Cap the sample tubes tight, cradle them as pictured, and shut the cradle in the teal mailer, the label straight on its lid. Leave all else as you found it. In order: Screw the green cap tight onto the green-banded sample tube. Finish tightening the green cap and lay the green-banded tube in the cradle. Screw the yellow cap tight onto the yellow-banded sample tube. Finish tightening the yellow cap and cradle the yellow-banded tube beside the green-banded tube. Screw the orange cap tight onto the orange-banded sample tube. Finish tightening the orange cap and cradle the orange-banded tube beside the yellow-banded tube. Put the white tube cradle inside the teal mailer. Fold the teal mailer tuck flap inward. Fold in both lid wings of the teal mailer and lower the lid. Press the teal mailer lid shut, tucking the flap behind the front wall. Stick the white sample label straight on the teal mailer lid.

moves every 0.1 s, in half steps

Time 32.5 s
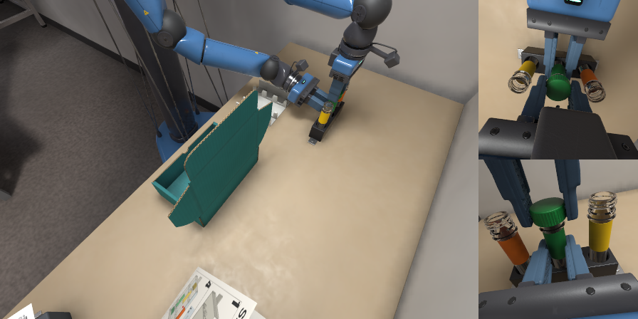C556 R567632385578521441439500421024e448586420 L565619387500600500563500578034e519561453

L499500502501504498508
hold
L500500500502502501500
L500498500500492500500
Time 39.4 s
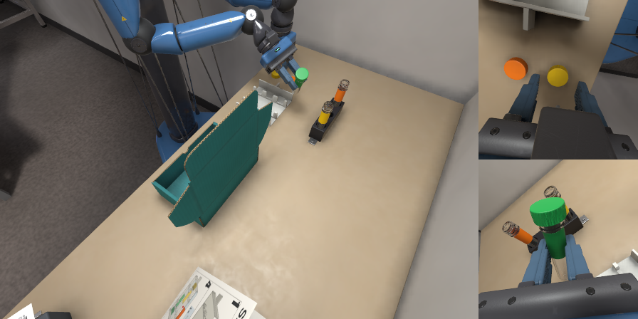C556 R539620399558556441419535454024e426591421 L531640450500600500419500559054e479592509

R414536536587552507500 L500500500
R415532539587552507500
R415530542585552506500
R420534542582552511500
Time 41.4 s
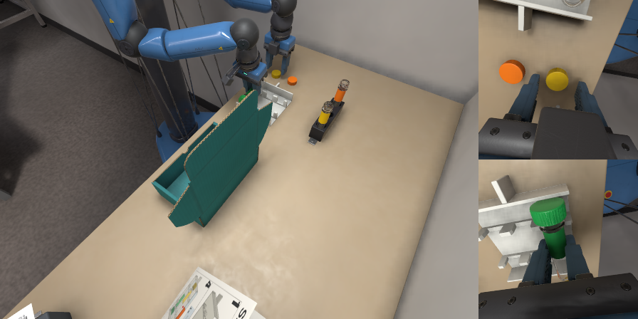C556 R508641416512598517420500560024e422591419 L531644450500600500419500559054e478592510

R500510500 L503512499
R500508500 L500510500
R500508500 L498510499
R499510502 L500510500
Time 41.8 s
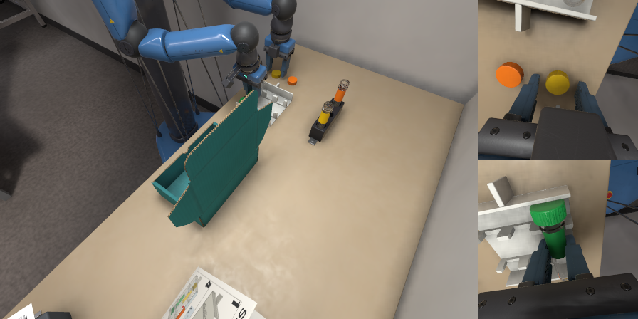C556 R508643416512598517420500560024e422591419 L531647450500600500419500559054e478592510

R499510502 L500510500
R500510500 L500510500
R500510500 L500508500
R500510500 L500504500
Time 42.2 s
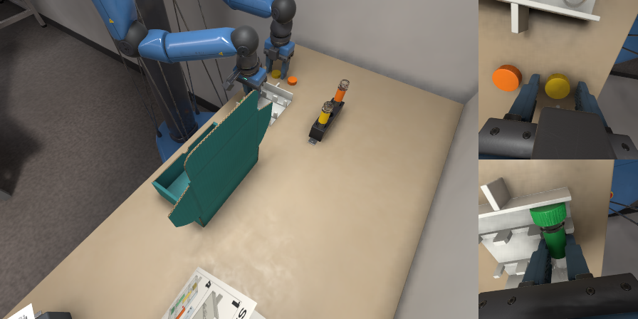C556 R508646416512598517420500560024e422591419 L531649450500600500419500559054e478592510

R500510500
R500510500
hold
R500500500
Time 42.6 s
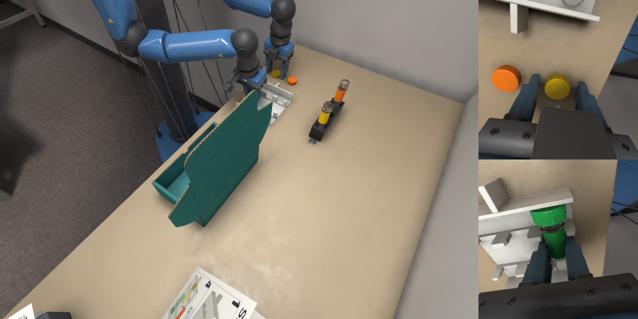C556 R508647416513598517420500560024e422591419 L531649450500600500419500559054e478591510

hold
R500500500500500500500
hold
hold
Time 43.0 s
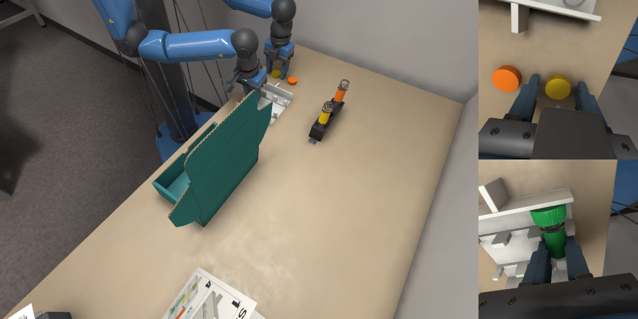C556 R508647416513598517420500560024e422592419 L531649450500600500419500559054e478592510

hold
R500500500500500500510 L500500500500500500470
R500500500500500500508
hold
hold
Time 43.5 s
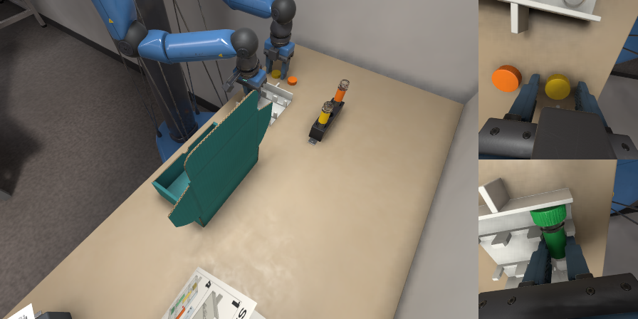C556 R508647416513598517420500560024e422591419 L531649450500600500419500559054e478592510

hold
hold
hold
hold
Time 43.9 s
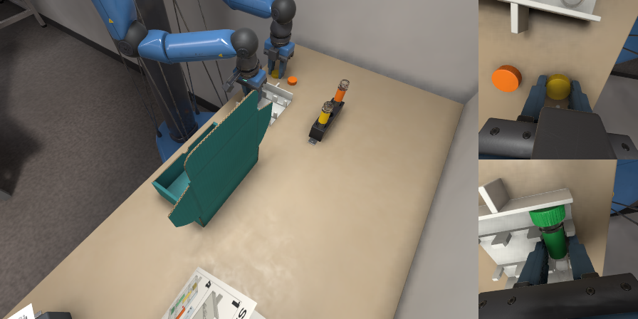C556 R508647416513598517420500560032e422591419 L531649450500600500419500559034e478592510

hold
hold
R500490500 L501490498500498500500
R500470500 L501470494498490499500
R505452494493498496503 L506454480498470499500
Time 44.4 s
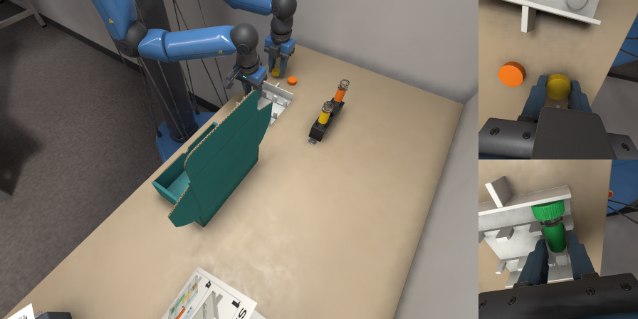C556 R508642416513598516420501560032e422591419 L531645449501600499415501553034e478592510

R519442481474490489500 L515452458494438499500
R534444466454480481505 L521456441492412498500
R550456451435472473500 L521456437491404500500
R559466443426468469504 L521456437488402501500
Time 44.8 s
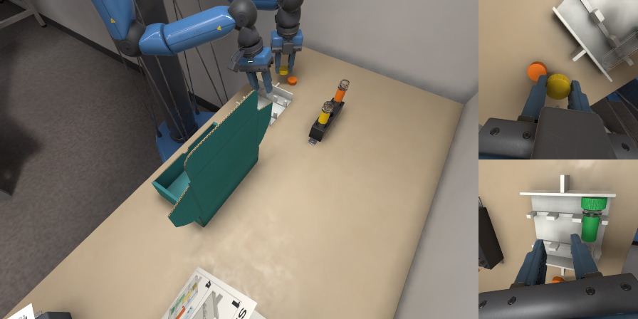C556 R517631407530594481414535538041e421592420 L536635436504600494401503490034e484591502

R562468442422466469500 L521456437488402501500
R561470444420464472500 L521458437489402503500
R561476448418458480500 L520458439490402506500
R560488450419456492500 L522456439489402508500
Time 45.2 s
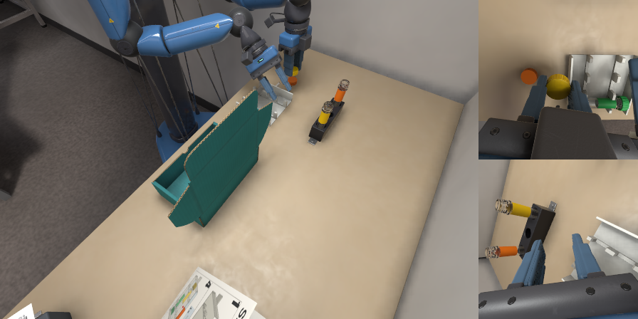C556 R529626396553567448419557491041e418592420 L540626424507599491428499431034e491589492

R558502453419456503500 L522456439489402508500
R557510455419456512500 L520458439488402510500
R556512457420456515500 L520458439490402511500
R554514460425460515500 L520460439492400512500
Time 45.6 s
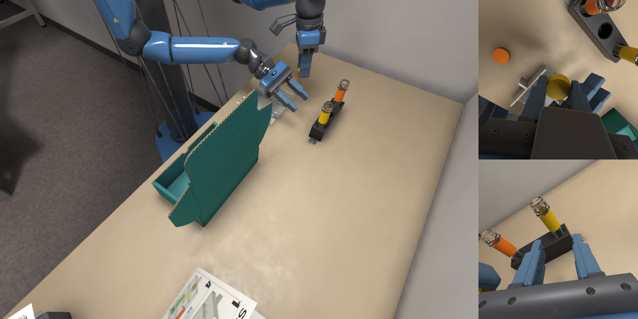C556 R542627386570535438429529436041e422591420 L545617410507599489495489401034e499585480

R550516465442468513500 L520466439494400511500
R547516466461478509500 L521474437497402510500
R542516466482490504500 L523484433501402512500
R539516468495496502500 L524492431503402511500
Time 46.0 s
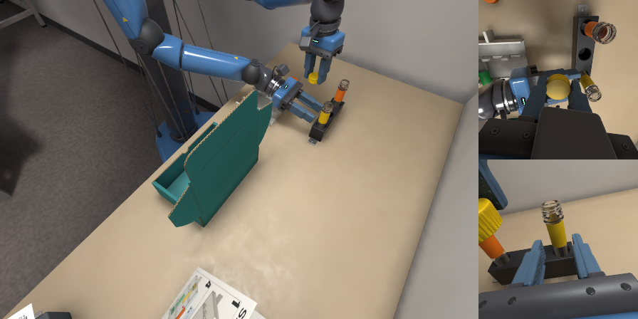C556 R554630378578520441440501420041e432590419 L551611394506600494573492432034e506576465

R533512475 L522494431503402511500
R524508481 L521496432503402511500
R510504489 L519502438503406508500
L515510449502416505500
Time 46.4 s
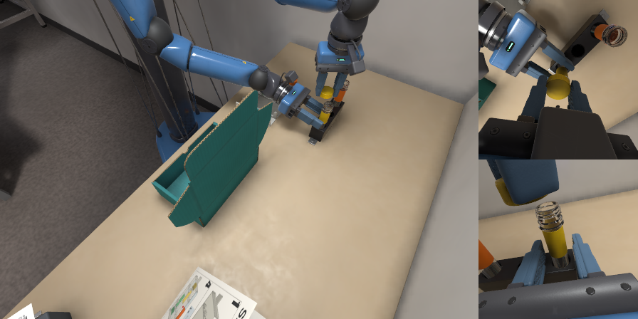C556 R558632374579521442441500420041e439589417 L555611379501600500600499498034e514562450

R499498502 L510518467501436503500
R499498502500500500469 L505518482498460499500
L502510492498482499500
hold
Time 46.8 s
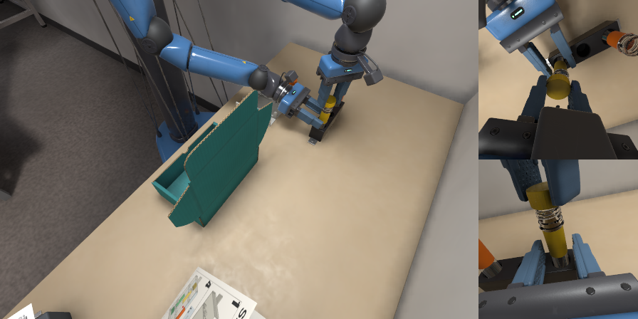C556 R558632374579521442441500420041e439589417 L556614376500600500597500524034e516555445

hold
L499500502500500500500
hold
hold
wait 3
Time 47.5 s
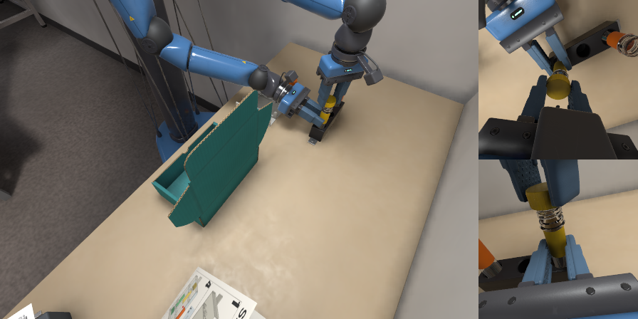C556 R558632374579521442441500420024e439589417 L556614376500600500597500524034e516555445

L503500499
L504500500
L504502500
L503506499
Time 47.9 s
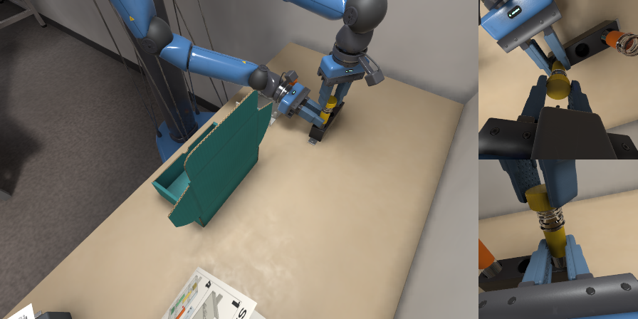C556 R558632374579521442441500420024e439589417 L557615376500600500597500524034e517555445

L503508499
L500508500
L500508500498498499500
L500510500
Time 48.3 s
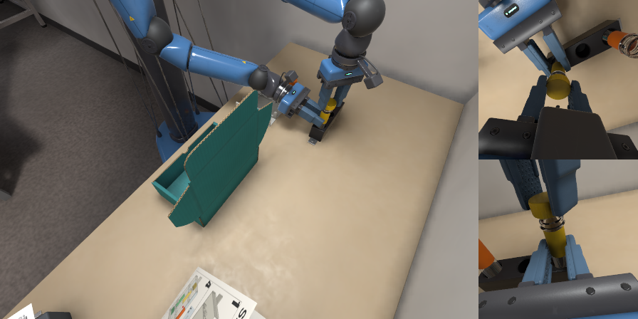C556 R558632374579521442441500420024e438589417 L557617376500600500597500525034e517555445

L500508500500500500500
hold
hold
L500506500500550500500
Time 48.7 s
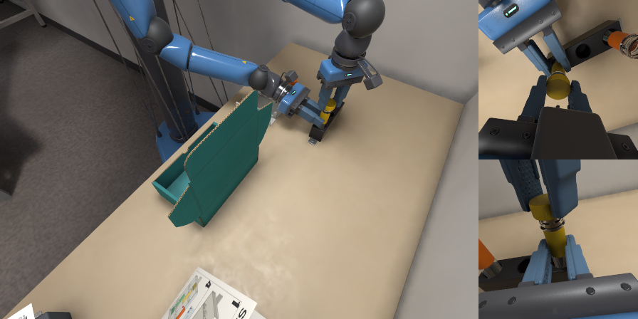C556 R558632374579521442440500420024e439589417 L557617376500600500598500519034e517554444

L500506500500598500500
L500506500500614500500
L500506500500616500500
L500506500498616499500
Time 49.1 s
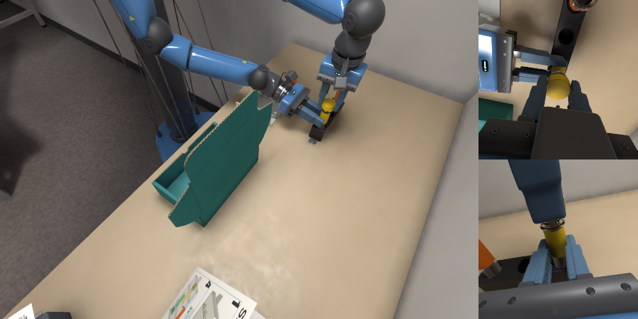C556 R558632374579521442440500420024e439589417 L557617376500600500578500438034e517554444

L500506500498616499500
L500506500500616500500
L500506500500616500500
L500506500500616500500
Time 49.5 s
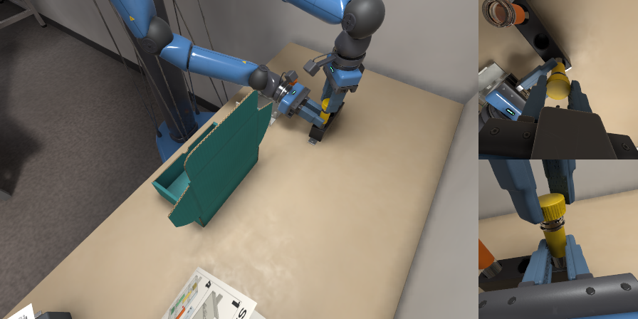C556 R558632374579521442440500420024e439589417 L557617376500600501502501400034e517554444

L500506500500616500500
L500506500499616502500
L500506500499616502500
L500506500498616499500
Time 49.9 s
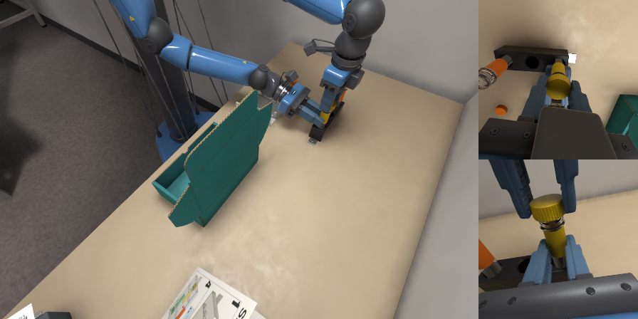C556 R558632374579521442440500420024e439589417 L557618376500600501432500427034e517554444

L500506500498618499500
L500504500500618500500
L500504500500616500500
L500504500500616500500
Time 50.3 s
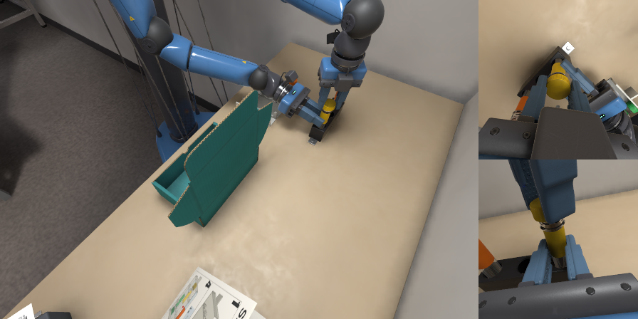C556 R558632374579521442441500420024e439589417 L557618376500600500402500518034e517555444

L500504500500616500500
L500504500500616500500
L500504500500616500500
L500504500500616500500
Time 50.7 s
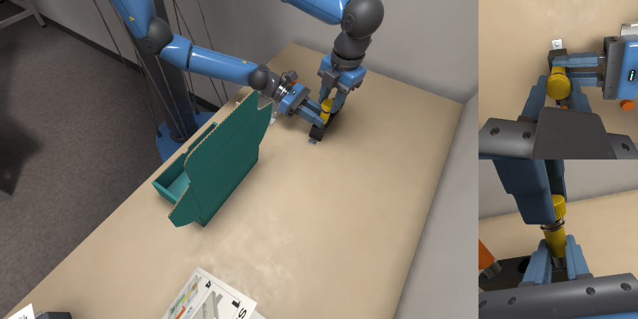C556 R558632374579521442440500420024e439589417 L557618376500600500451500587034e517555445

L500504500500616500500
L500504500500616500500
L500504500500616500500
L500504500500616500500
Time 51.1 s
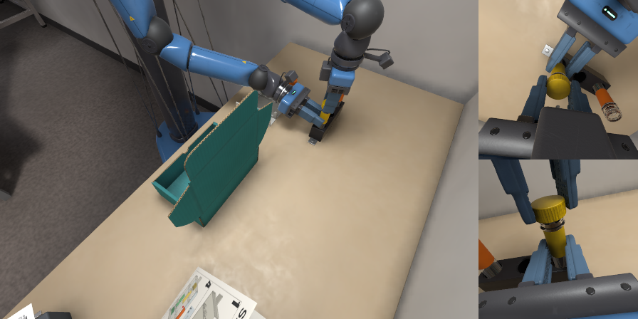C556 R558632374579521442440500420024e439589417 L557618376500600500536500593034e517555445

L500504500500608500510
L500504500500568500508
L500504500500524500500
hold
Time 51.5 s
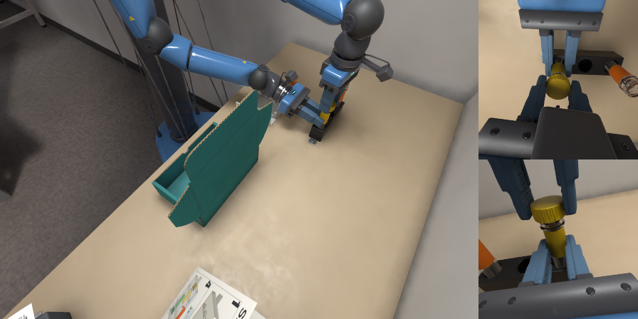C556 R558632374579521442440500420024e439589417 L557618376500600500570500571035e517554444

hold
hold
L499498502500492500500
L499498502500452500500
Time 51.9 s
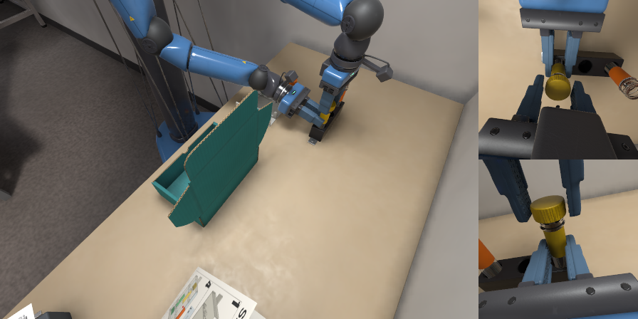C556 R558632374579521442441500420024e438589417 L557618376500600500565500576042e517555445

L500500500500408500500
L500500500500388500500
L500500500500384500500
L500500500500384500500
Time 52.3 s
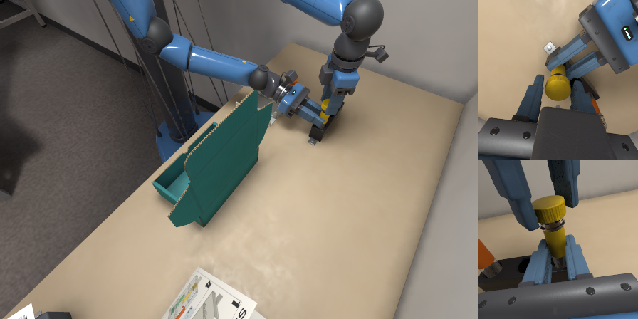C556 R558632374579521442441500420024e438589417 L557619376500600500497500600042e517555445

L500498500500386500500
L500498500500386500500
L500500500500384500500
L500500500500384500500
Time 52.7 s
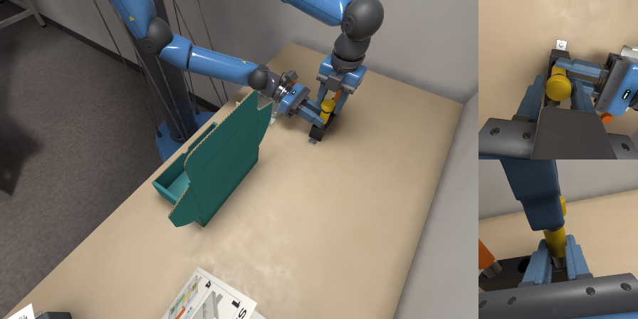C556 R558632374579521442441500420024e439589417 L557619376500600500414500552042e517554444

L499498502500384500500
L499498502500384500500
L498500499500386500500
L498500499500386500500
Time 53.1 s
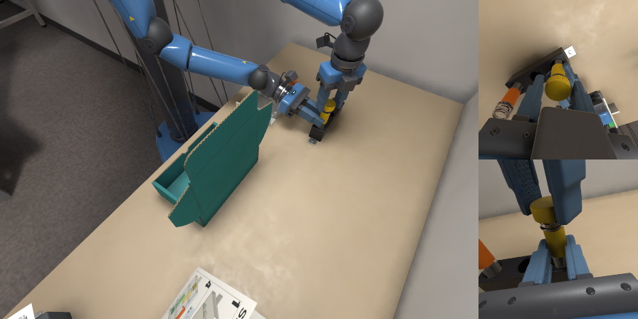C556 R558632374579521442441500420024e439589417 L557619376500600500406500466042e517555445

L500500500500384500500
L500500500500384500500
L500498500500384500500
L499498502500386500500
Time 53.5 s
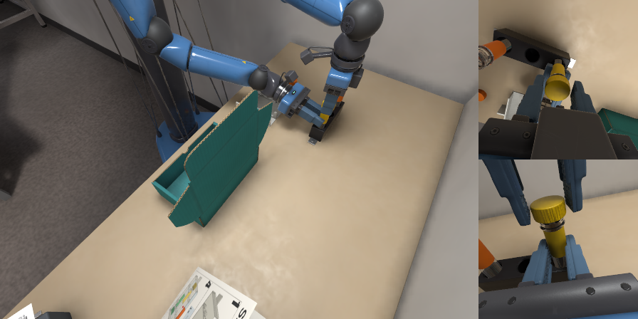C556 R558632374579521442441500420024e439589417 L557618376500600500467500405042e517554444

L499500502500386500500
L500500500500384500500
L500500500500392500482
L500500500498434499500
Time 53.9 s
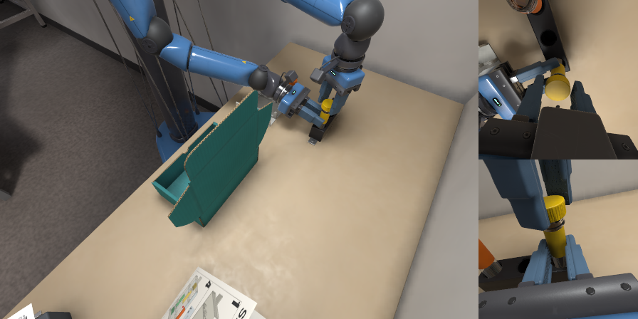C556 R558632374579521442441500420024e439589417 L557619376500600500546500411042e517554444

L500500500498478499500
hold
hold
hold
L500498500500508500500
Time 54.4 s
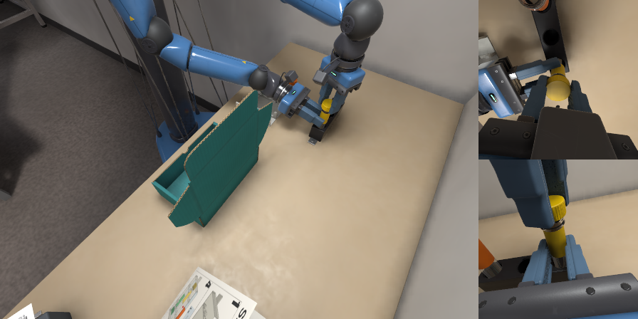C556 R558632374579521442441500420024e439589417 L557619376500600500549500413034e517555445

L500498500500550500500
L500500500500594500500
L500500500500612500500
L500500500500614500500
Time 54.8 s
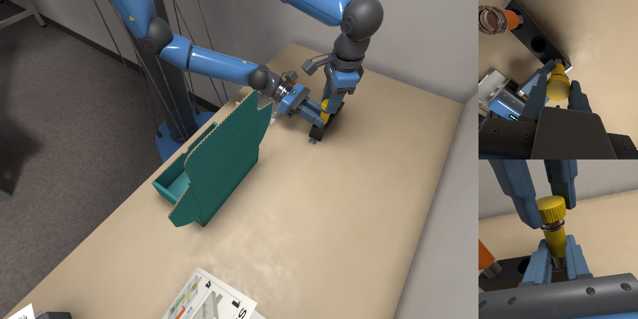C556 R558632374579521442440500420024e439589417 L557619376500600500492500400034e517555445

L500500500500614500500
L500500500500616500500
L500500500500616500500
L500498500500614500500
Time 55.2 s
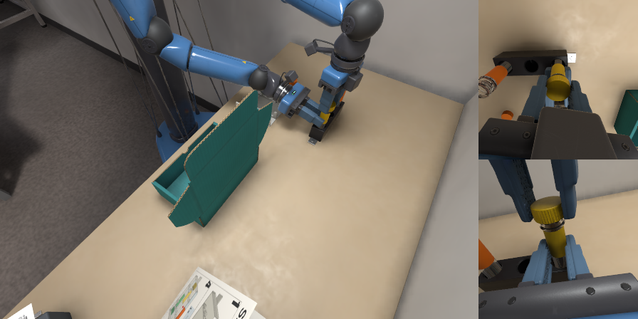C556 R558632374579521442440500420024e439589417 L557619376500600500418500443034e517554444

L500498500500614500500
L500500500500616500500
L500500500500616500500
L500498500498616499500
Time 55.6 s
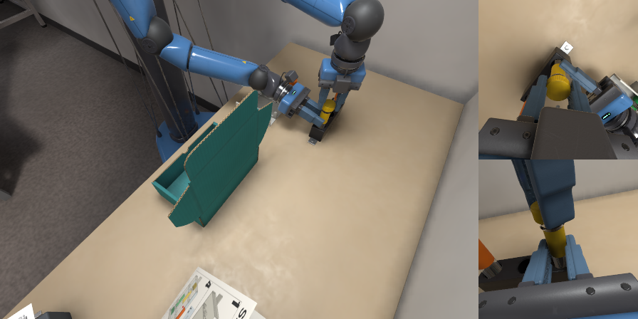C556 R558632374579521442441500420024e439589417 L557619376500600500401500517034e517554444

L500498500498614499500
L500500500500614500500
L500500500500616500500
L500498500498616499500
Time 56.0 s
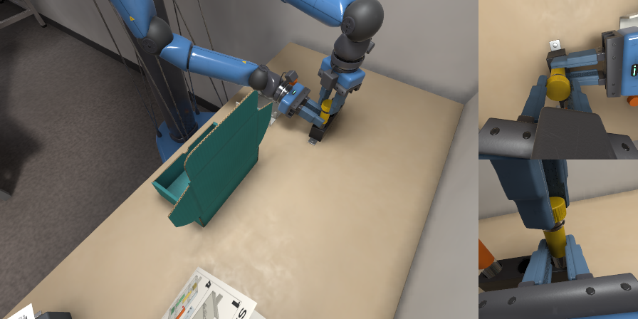C556 R558632374579521442441500420024e439589417 L557619376500600500460500592034e517554444

L500498500498616499500
L500500500500616500500
L500500500500616500500
L500498500500610500500
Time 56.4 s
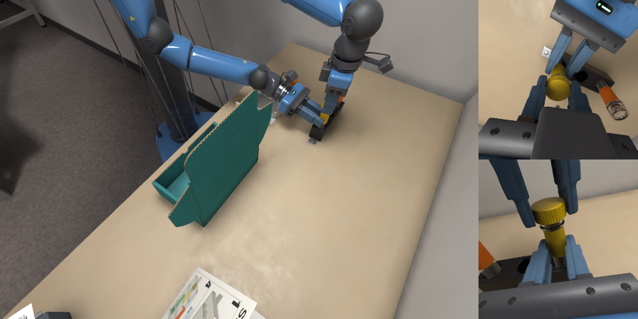C556 R558632374578521441440500420024e439589418 L557619376500600500545500589034e517554444

L500498500500570500500
hold
L498500499500506500500
hold
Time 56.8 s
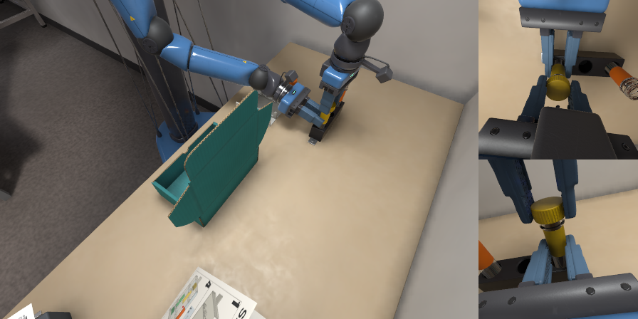C556 R558632374578521441440500420023e439589418 L557619376500600500569500572034e517554444

L499498502500502500510
L499498502500502500508
hold
hold
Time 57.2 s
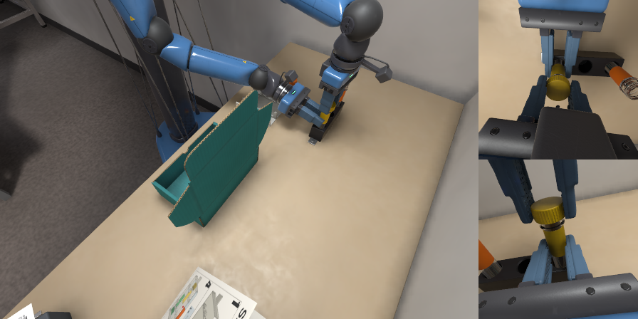C556 R558632374578521441440500420023e439589418 L557619376500600500570500572039e517555444

L500500500
hold
L500496500
L499476502
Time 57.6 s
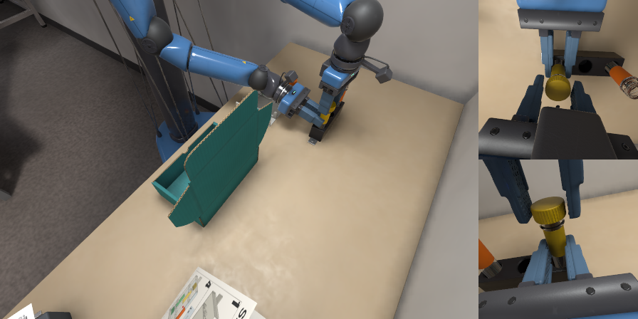C556 R558632374579521442441500420023e439589417 L557619376500600500570500571042e517554444

L501456507498496499500
L503462529492480498500
L506478555487464495500
R500494500 L506488571485454494500
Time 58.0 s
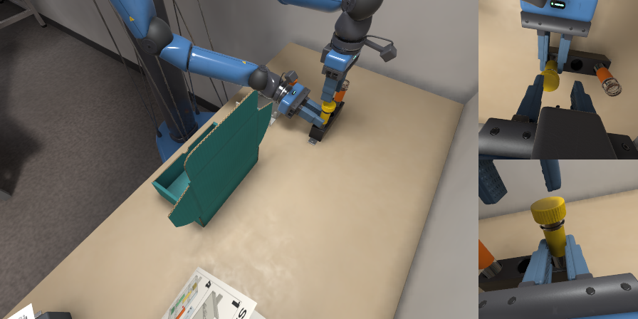C556 R558632374579521442441500420023e439589417 L558612380502600496562502578042e515564452

R501472503 L507498591482442495500
R499448502 L505512608482432495500
R493428505 L498526614489428499500
R482420513501502498500 L491536613495426504500
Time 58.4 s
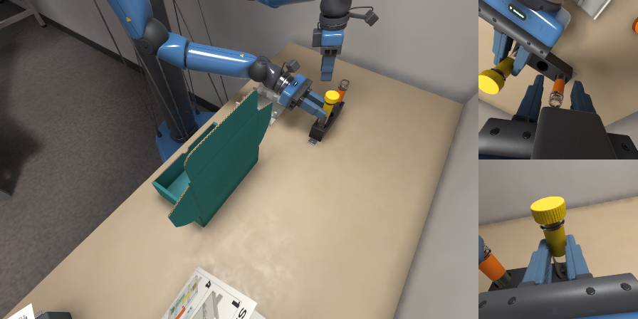C556 R558624375579521442441500420023e434590418 L559612401510598486522512597042e506580473

R452448536510506494500 L488544611498428508500
R430480552523510485500 L484550609501430512500
R441500544547522470500 L482550610503430513500
R466508527569532459500 L481550607503430513507
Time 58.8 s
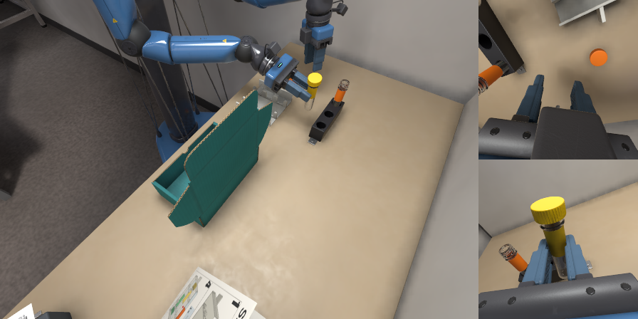C556 R546615384576524439435524428023e422591420 L555623428510599491460512591042e497588489

R479512519578536455500 L484556597506434514500
R482514518578538455500 L486558583508440515512
R482514518575540455500 L489546560510454512500
R480512517574542457500 L492532537507472508500
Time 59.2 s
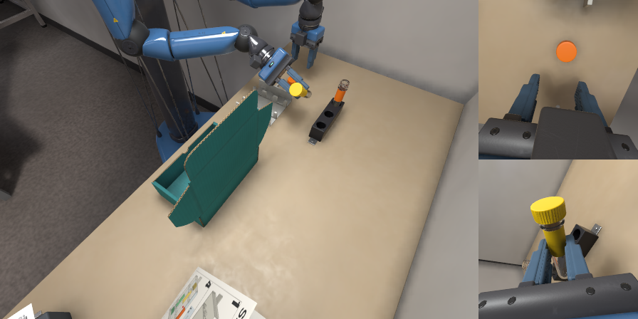C556 R541618388568536436439576478023e422591420 L552635446502600498424503565054e491590498

R479512519572544456500 L496516516504486505500
R478512520572548456500 L498502504
R478512520571550458500
R478514520569554459500
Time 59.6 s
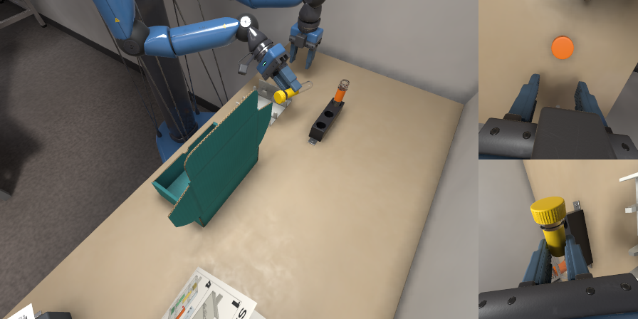C556 R537621393559550437472586542023e422591421 L551637448500600500420500560054e491590499

R478512520567556462500
R480512521566560464500
R479514523563564465500 L500500500
R477514522560566466500
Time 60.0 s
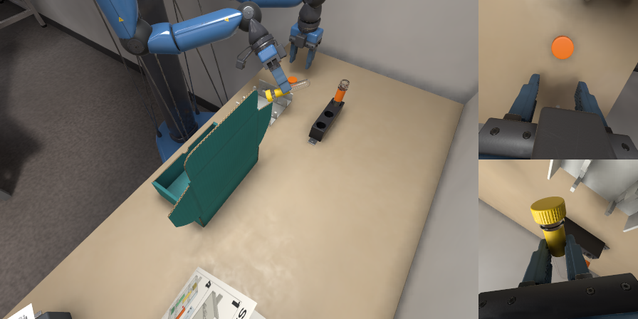C556 R532624397547566442523555581023e425591421 L552637448500600500420500560054e491590499

R477512522559568469500
R476512524558572471500
R476514524554576474500
R476514524551578479500
